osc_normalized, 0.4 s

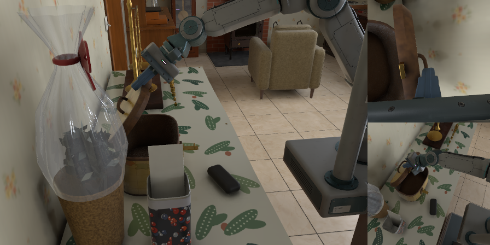R 117 718 1229, -10 77 -64, 3 64 77, 0. Camera -777 665 1561, 88 -8 -46, -10 -99 -2

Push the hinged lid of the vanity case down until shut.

[-0.018, -0.343, -0.306, -0.058, 0.013, 0.007, 0.99]
